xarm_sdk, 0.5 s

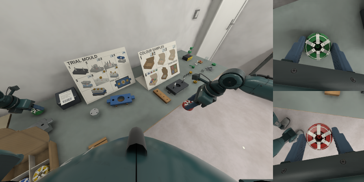R 405 -286 135, 18 26 -95, 82 -58 -1, 56. L 432 637 42, 34 3 -94, 6 -100 -1, 55. Base. Head 0 46. Camera 110 0 536, 70 0 -72, 0 -100 0
right.set_servo_cartesian([404.6, -285.9, 135.4, -179.6, -18.3, 54.7])
right.set_gripper_position(432)
left.set_servo_cartesian([432.0, 637.1, 42.3, -179.3, -19.8, 3.4])
left.set_gripper_position(427)
base.move(0.0, 0.0, 0.0)
head.move(-0.1, 45.9)

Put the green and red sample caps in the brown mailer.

right.set_servo_cartesian([419.3, -238.6, 136.0, -180.0, -18.5, 43.1])
right.set_gripper_position(402)
left.set_servo_cartesian([434.3, 590.2, 106.0, -179.3, -19.5, -0.6])
left.set_gripper_position(398)
base.move(0.0, -0.1, 0.0)
